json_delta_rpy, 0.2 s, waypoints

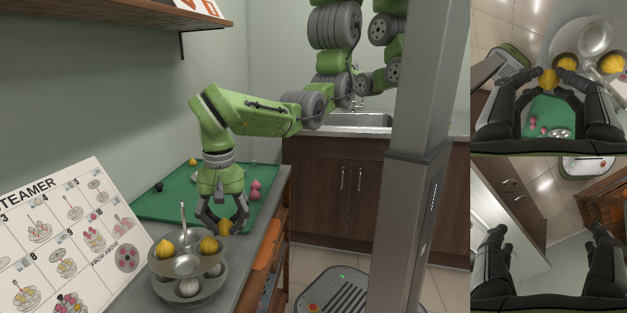R 409 -341 212, 0 0 -100, 0 100 0, 126, tips 18 -74 147, 18 74 147, -18 74 147, -18 -74 147. L 66 640 150, 8 -8 -99, 70 72 0, 17, tips 19 17 146, 18 -16 145, -18 -17 146, -18 17 146. Base. Camera -345 974 490, 70 -63 -33, -69 -73 -5

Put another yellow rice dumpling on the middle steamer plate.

{"right": {"position": {"x": 0.0, "y": 0.4, "z": 0.1}}, "left": {"position": {"x": -13.1, "y": 39.8, "z": 2.0}, "rotation": {"roll": 1.6, "pitch": 1.1, "yaw": 2.0}, "grip": 0.11, "thumb": {"thumb_x": 0.0, "thumb_y": -1.5, "thumb_z": -0.5}, "index": {"index_x": 0.0, "index_y": 2.2, "index_z": -0.8}, "middle": {"middle_x": 0.0, "middle_y": 3.3, "middle_z": -0.9}, "ring": {"ring_x": 0.0, "ring_y": -3.2, "ring_z": -0.9}}, "base": {"forward": -0.1, "left": 0.0, "turn_left": 0.0}}
